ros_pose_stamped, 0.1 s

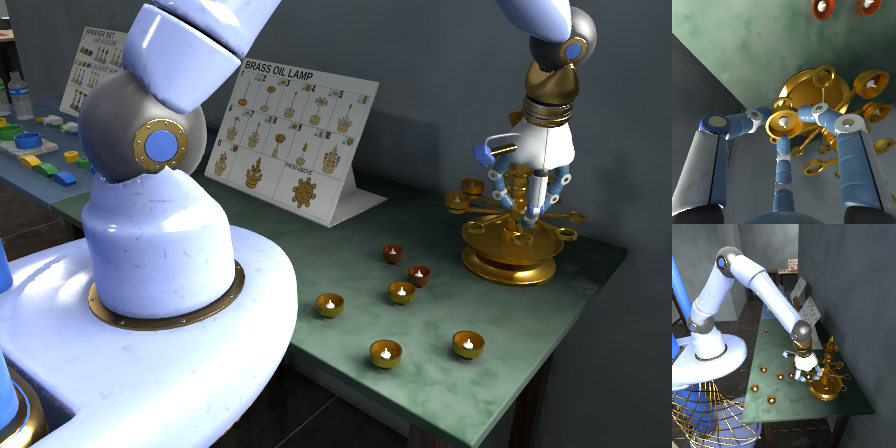R 529 -217 157, 20 10 -98, 86 46 22, 35, tips 0 -25 146, 23 13 146, -22 12 146. Base. Camera -232 -447 500, 71 54 -44, 61 -80 0
pose: {position: {x: 0.5293, y: -0.2167, z: 0.1574}, orientation: {x: 0.512, y: 0.852, z: 0.094, w: 0.059}}
gripper: {position: 0.0351}
thumb: {thumb_x: 0.0000, thumb_y: -0.0253, thumb_z: 0.1457}
index: {index_x: 0.0232, index_y: 0.0129, index_z: 0.1460}
middle: {middle_x: -0.0216, middle_y: 0.0121, middle_z: 0.1461}
base: {forward: 0.0000, left: 0.0000, turn_left: 0.000}

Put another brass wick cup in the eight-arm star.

pose: {position: {x: 0.5412, y: -0.2156, z: 0.1460}, orientation: {x: 0.519, y: 0.847, z: 0.095, w: 0.063}}
gripper: {position: 0.0201}
thumb: {thumb_x: 0.0000, thumb_y: -0.0117, thumb_z: 0.1401}
index: {index_x: 0.0044, index_y: 0.0035, index_z: 0.1370}
middle: {middle_x: -0.0028, middle_y: 0.0024, middle_z: 0.1371}
base: {forward: -0.0001, left: 0.0000, turn_left: 0.000}
